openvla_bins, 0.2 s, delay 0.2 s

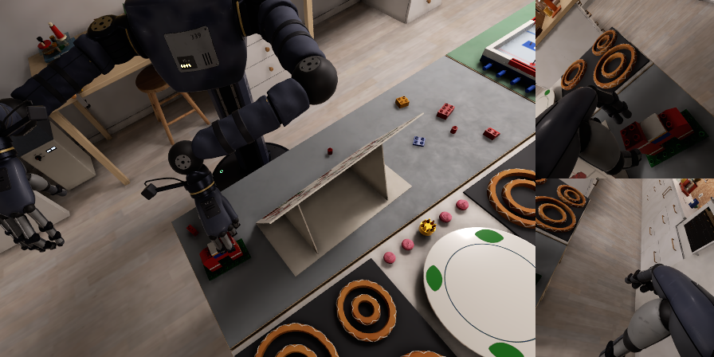R -416 74 598, 17 53 83, 29 78 -56, 96, tips 15 -12 123, 21 106 124, 4 106 125, -13 107 122, -28 104 102. L -111 143 737, 16 54 82, -43 -72 55, 45, tips 14 -16 124, 24 -76 125, 6 -76 125, -10 -42 60, -22 -40 53. Base. Camera 796, -17 -54 -83

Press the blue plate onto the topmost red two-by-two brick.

128 128 128 128 128 128 255 128 128 128 128 128 128 128 128 128 128 128 128 128 128 128 128 127 127 128 128 128 122 128 128 128 128 128 128 128 128 128 128 129 129 128 129 130 128 128 128
